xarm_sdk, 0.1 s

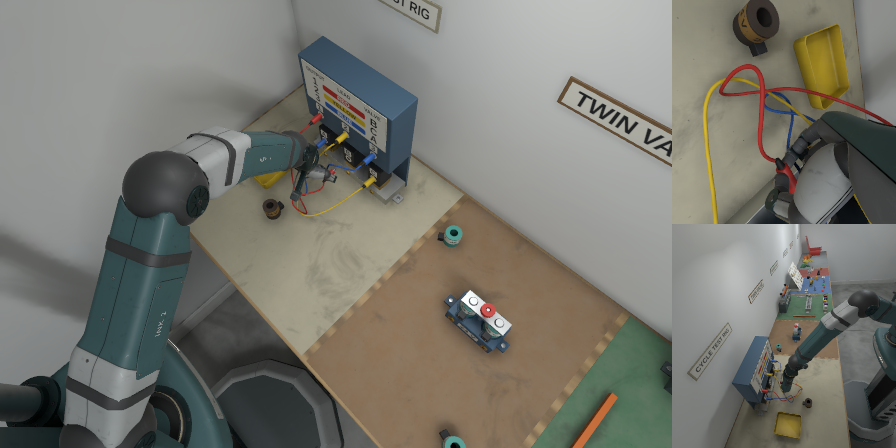R 657 228 923, 50 -43 -75, 1 87 -49, 1, tips 18 35 105, 18 58 107, 7 45 62. Camera 322 -241 1803, 26 37 -89, 72 -69 -8
arm.set_servo_cartesian([657.2, 228.5, 923.4, -146.7, 26.2, -164.6])
arm.set_gripper_position(9)
arm.move_thumb(17.6, 35.2, 105.2)
arm.move_index(18.5, 57.6, 107.2)
arm.move_middle(6.6, 44.9, 61.9)

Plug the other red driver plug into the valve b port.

arm.set_servo_cartesian([684.8, 233.0, 911.7, -145.9, 26.0, -163.7])
arm.set_gripper_position(0)
arm.move_thumb(21.1, 59.3, 90.2)
arm.move_index(23.6, 34.7, 91.2)
arm.move_middle(6.6, 45.6, 61.9)
